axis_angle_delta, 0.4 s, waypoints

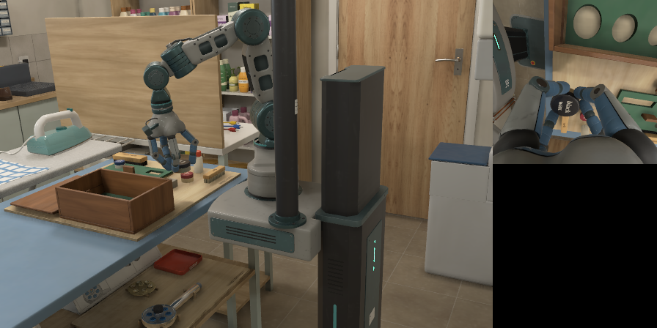R 370 36 117, -3 -8 -100, 81 -58 2, 31, tips 0 -26 157, 11 0 158, 0 24 159, -60 0 158. Base. Camera -558 1188 584, 48 -82 -31, -87 -49 -4

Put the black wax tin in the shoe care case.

position: 0.3 2.0 1.7; rotation: 0.01 -0.02 -1.00 1.5; gripper: 1.6; thumb: 0.0 0.1 0.0; index: -0.5 0.0 -0.3; middle: 0.0 -0.6 -0.2; ring: 0.8 0.0 0.0
